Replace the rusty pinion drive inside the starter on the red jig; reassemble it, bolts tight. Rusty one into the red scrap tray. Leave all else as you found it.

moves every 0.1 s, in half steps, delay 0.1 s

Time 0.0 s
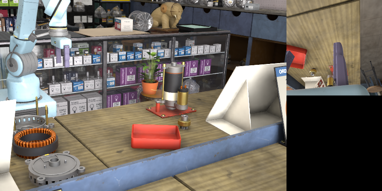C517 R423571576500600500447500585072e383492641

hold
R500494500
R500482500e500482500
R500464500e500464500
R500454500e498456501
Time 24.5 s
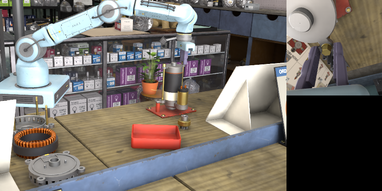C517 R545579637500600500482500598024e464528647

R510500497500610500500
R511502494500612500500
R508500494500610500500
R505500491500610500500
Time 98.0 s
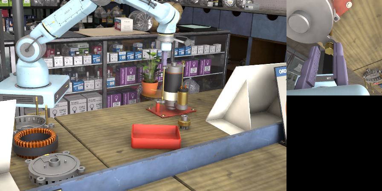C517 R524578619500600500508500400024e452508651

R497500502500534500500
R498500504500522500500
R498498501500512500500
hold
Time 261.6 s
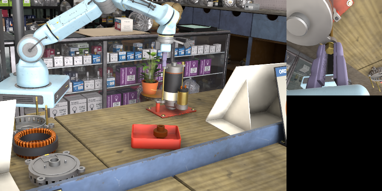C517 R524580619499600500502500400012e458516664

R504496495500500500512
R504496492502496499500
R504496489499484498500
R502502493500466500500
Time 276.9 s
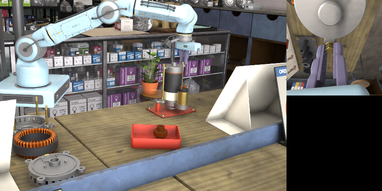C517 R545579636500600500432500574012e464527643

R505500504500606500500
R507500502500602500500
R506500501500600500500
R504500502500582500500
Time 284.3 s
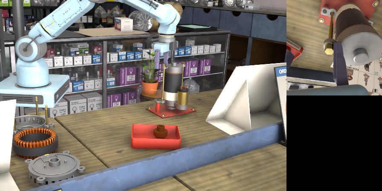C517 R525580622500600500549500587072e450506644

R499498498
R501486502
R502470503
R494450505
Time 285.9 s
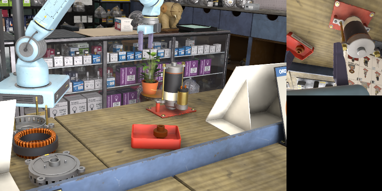C517 R508562626500600500549500587072e433489648

hold
hold
hold
hold
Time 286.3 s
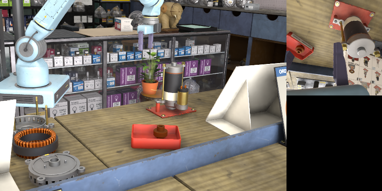C517 R508562626500600500549500587072e433490648

hold
hold
hold
hold
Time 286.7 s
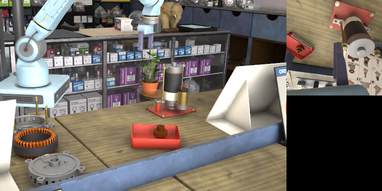C517 R508562626500600500549500587072e433490648

done
